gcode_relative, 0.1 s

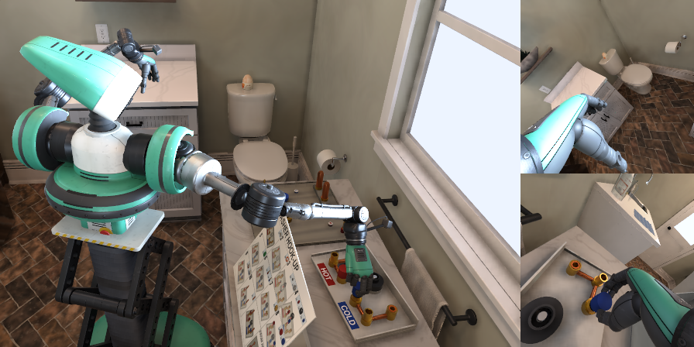R 10 -784 895, 0 1 -100, -93 -36 0, 27, tips 15 25 124, 24 67 125, 6 66 125, -10 43 56, -22 42 51. L 489 83 1237, 0 0 -100, -100 0 0, 96, tips 15 12 123, 21 -106 124, 4 -106 125, -13 -107 122, -28 -104 102. Base. Camera -918 -646 1884, 81 16 -56, 22 -97 4

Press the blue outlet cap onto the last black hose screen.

T1 G91 G1 X0.2 Y-0.1 Z-2.5 A0.0 B0.0 C0.0 S12.1
